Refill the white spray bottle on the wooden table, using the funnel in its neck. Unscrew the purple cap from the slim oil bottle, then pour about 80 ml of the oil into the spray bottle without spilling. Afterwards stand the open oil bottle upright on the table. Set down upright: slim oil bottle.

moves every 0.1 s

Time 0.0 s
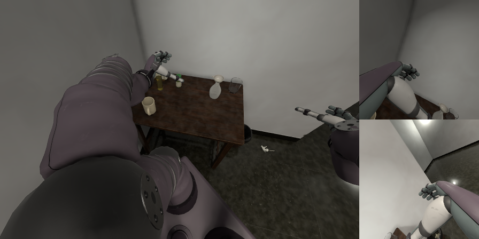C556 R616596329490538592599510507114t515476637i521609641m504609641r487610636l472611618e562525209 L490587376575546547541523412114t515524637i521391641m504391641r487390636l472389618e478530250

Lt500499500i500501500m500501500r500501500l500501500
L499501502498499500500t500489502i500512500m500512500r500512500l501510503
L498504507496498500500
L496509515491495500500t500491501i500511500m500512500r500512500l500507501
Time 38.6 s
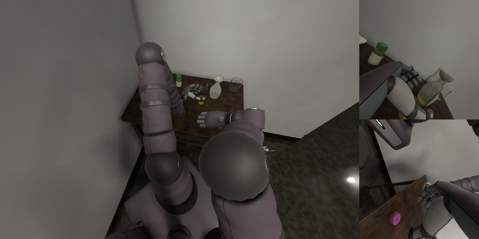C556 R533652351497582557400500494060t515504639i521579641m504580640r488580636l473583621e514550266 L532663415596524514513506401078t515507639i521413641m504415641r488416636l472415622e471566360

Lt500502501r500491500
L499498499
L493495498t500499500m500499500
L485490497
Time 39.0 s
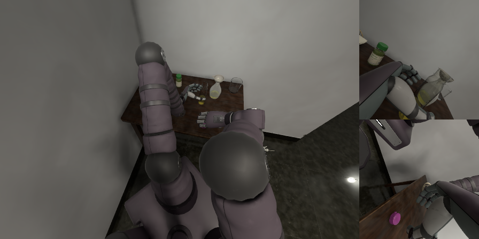C556 R533652351497582557400500494060t515504639i521579641m504580640r488580636l473583621e514550266 L532662415596524514513506401086t515509640i521408641m504408641r488408636l472405621e470565359

L473482495
L463476493
L457472492
L456471492
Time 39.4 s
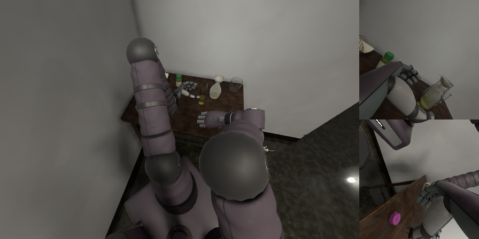C556 R533652351497582557400500494060t515504639i521579641m504580640r488580636l473583621e514550266 L520655414596524514513506401086t515508639i521408641m504408641r488408636l472405621e465559354

L460474493
L466478493
L475483495
L483488496
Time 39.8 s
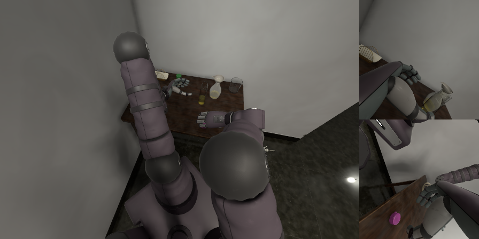C556 R533652351497582557400500494060t515504639i521579641m504580640r488580636l473583621e515550267 L508648412596524514513506401086t515508639i521408641m504408641r488408636l472405621e461552347

L490493497
hold
hold
hold
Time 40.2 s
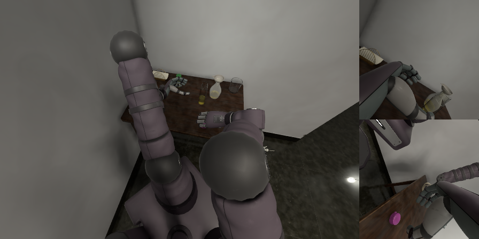C556 R533652351497582557400500494060t515504639i521579641m504580640r488580636l473583621e515550266 L505646411596524514513506401086t515508639i521408641m504408641r488408636l472405621e460551346

hold
hold
hold
hold
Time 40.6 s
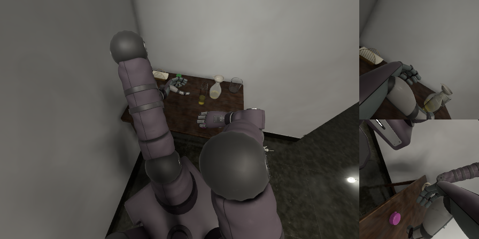C556 R533652351497582557400500494060t515504639i521579641m504580640r488580636l473583621e514550266 L505646411596524514513506401086t515508639i521408641m504408641r488408636l472405621e460551346

hold
hold
hold
hold
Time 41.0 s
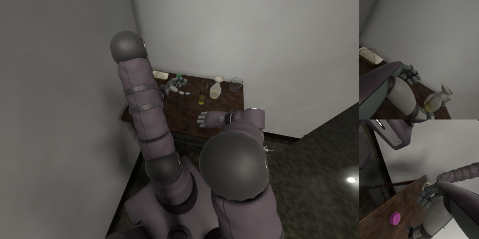C556 R533652351497582557400500494060t515504639i521579641m504580640r488580636l473583621e514550266 L505646411596524514513506401086t515508639i521408641m504408641r488408636l472405621e460551346

hold
hold
hold
hold
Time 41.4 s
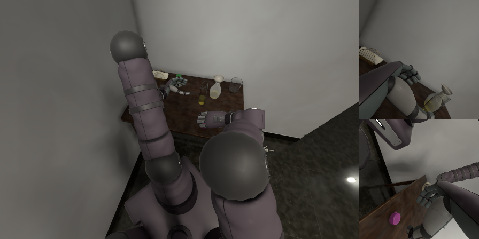C556 R533652351497582557400500494060t515504639i521579641m504580640r488580636l473583621e514550266 L505646411596524514513506401086t515508639i521408641m504408641r488408636l472405621e460551346

done
